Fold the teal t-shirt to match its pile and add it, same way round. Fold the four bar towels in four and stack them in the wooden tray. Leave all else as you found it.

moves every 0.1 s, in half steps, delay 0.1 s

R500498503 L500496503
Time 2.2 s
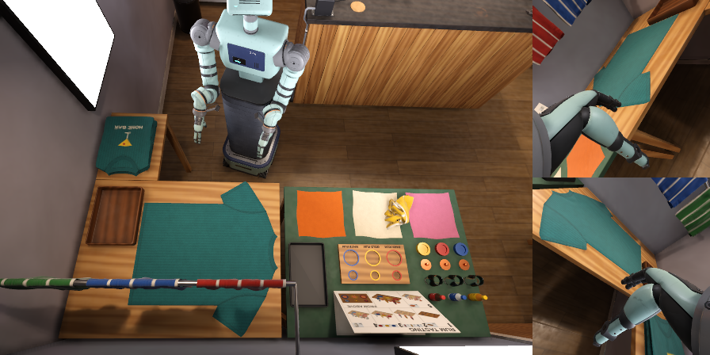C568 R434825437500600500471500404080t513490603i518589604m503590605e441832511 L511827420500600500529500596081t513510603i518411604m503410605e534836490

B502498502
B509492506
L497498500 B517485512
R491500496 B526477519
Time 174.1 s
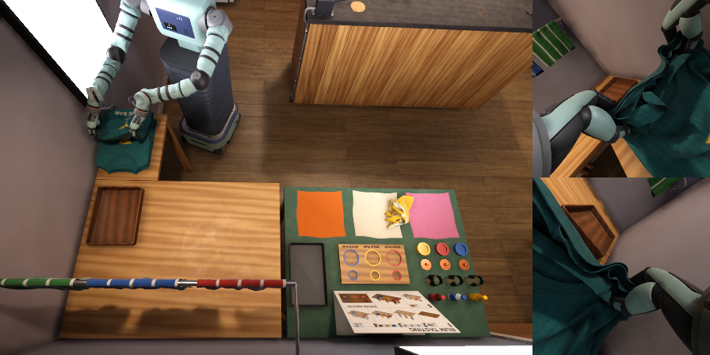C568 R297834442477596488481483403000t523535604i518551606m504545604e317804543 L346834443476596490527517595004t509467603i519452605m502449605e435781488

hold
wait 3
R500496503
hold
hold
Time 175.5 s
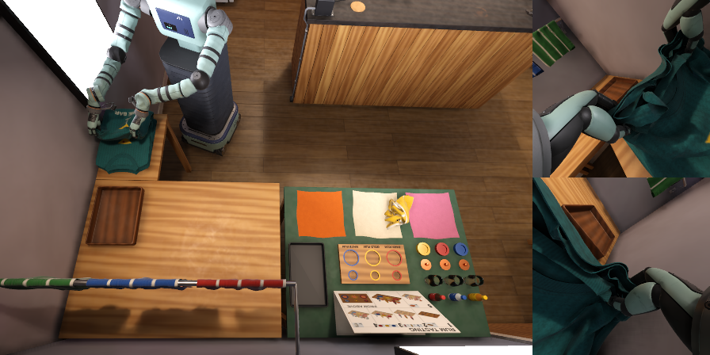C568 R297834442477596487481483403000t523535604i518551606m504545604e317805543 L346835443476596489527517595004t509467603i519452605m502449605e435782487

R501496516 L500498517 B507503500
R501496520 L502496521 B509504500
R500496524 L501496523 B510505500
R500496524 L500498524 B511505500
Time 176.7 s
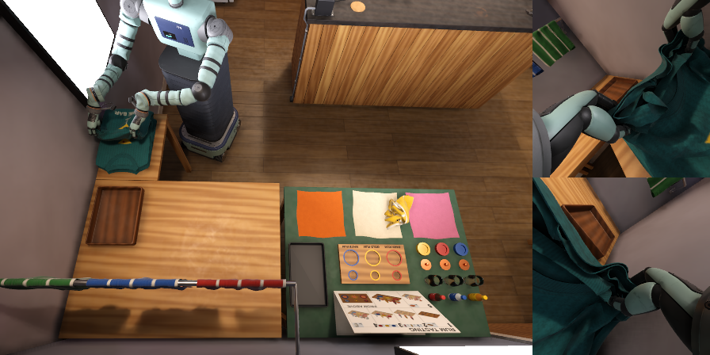C568 R297834442477596487481483403000t523535604i518551606m504545604e314816541 L346835443475596489527517595004t509467603i519452605m502449605e438784472

R500496534 L500496534 B515507500
R498496533 L500496534 B515507500
R498498533 L500498534 B514506500
R500496532 L500496532 B514506500
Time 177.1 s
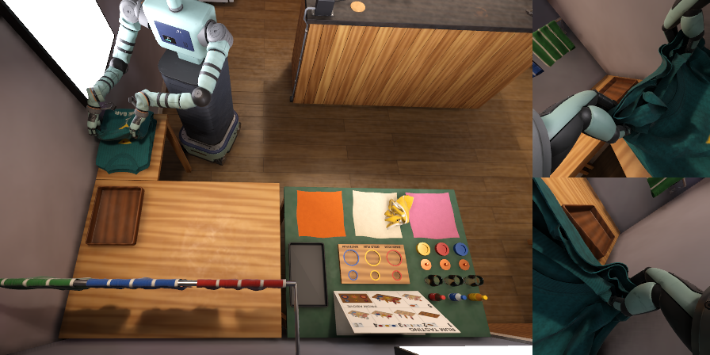C568 R297835442477596487481483403000t523535604i518551606m504545604e314820540 L346835443475596489527517595004t509467603i519452605m502449605e438785465

R500496532 L500496532 B513506501
R499496529 L501498530 B513506501
R500496527 L500496527e494500501 B512505500
R501496526e492506519 L500496524e494498501 B511505500
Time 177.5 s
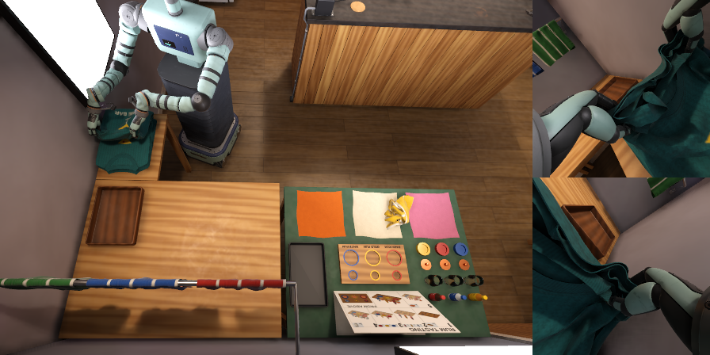C568 R297835442477596487482483403000t523535604i518551606m504545604e314824538 L346835443475596489527517595004t509467603i519452605m502449605e437787458

R501496523 L500496524 B510505500
R501496520 L501496523 B509504500
R500496517 L502498518 B508503500
R500496517 L501496516 B506503500
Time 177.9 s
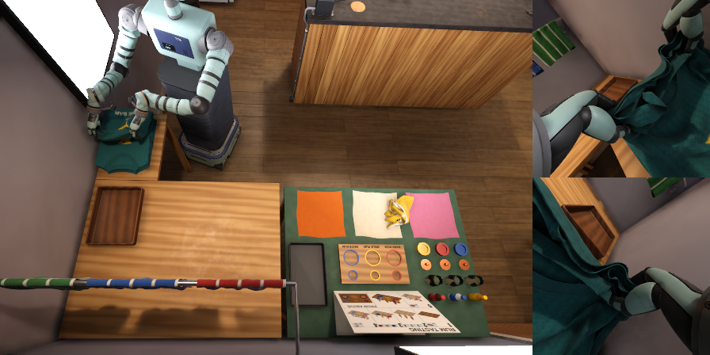C568 R297835442477596487481483403000t523535604i518551606m504545604e313825538 L346835443475596489527517595004t509467603i519452605m502449605e437788455

R501496513 L501496513 B505502500
R503496510 L503496510 B504502500
R501496508 L503498507
hold
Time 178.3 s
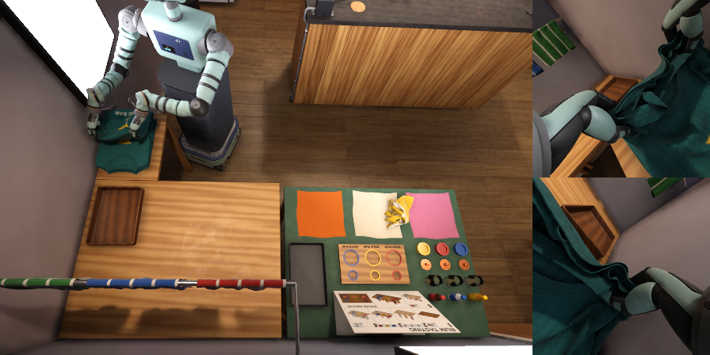C568 R297835442477596488481483403000t523535604i518551606m504545604e313826537 L346835443475596489527517595004t509467603i519452605m502449605e437788453

L502496504
hold
L502496501
hold
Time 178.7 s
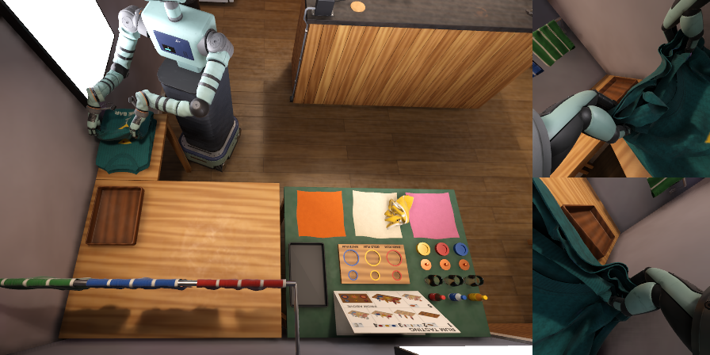C568 R297835442477596488481483403000t523535604i518551606m504545604e313826537 L346835443475596489527517595004t509467603i519452605m502449605e436789453

hold
hold
hold
hold
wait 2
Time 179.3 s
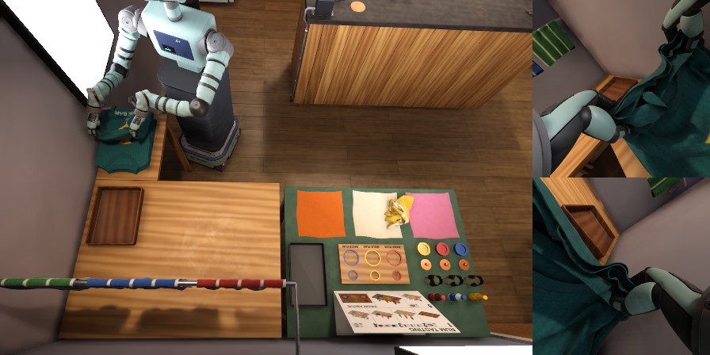C568 R297835442477596488481483403000t523535604i518551606m504545604e313826537 L346835443475596489527517595004t509467603i519452605m502449605e436789453

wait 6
L503498500
R502502494503500500500 L502502494503500500500
R502508487506500499500 L502506487506500499500
R502514477506500499500 L502512480507500497500
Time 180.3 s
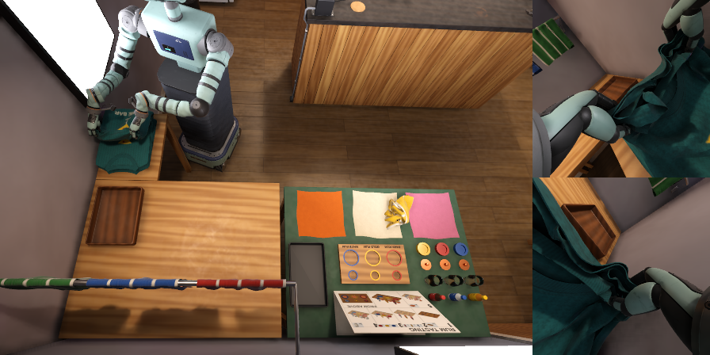C568 R297836441477597489481485403000t523535604i518551606m504545604e313825536 L346836442476597491527516595004t509467603i519452605m502449605e436789453

R502518472508500499500 L502520472508500499500
R502520472510502500500 L502522472511500498500
R502522472510502500500 L502522472511500498500
R501524474510500497500 L501522474510502497500t507471485
